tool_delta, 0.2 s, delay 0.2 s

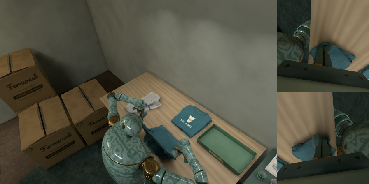R 94 1279 616, -31 95 7, -80 -22 -56, 2. L -154 1280 972, -5 95 -31, 80 23 56, 2. Base. Camera 1428, -10 67 74, 99 14 0

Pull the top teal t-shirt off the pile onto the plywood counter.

R517498568493504501501 L516501569506504498501 B500500500
